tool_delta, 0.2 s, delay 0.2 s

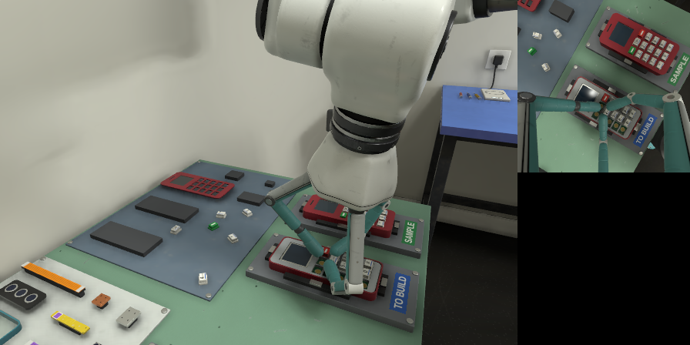R 82 299 345, -5 97 25, 89 16 -43, 13, tips 0 -12 167, 11 6 167, -12 6 167. Base. Camera 1105, 0 43 90, 100 1 0

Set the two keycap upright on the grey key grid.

R498502502500495501497t500499500i499500500m502500499
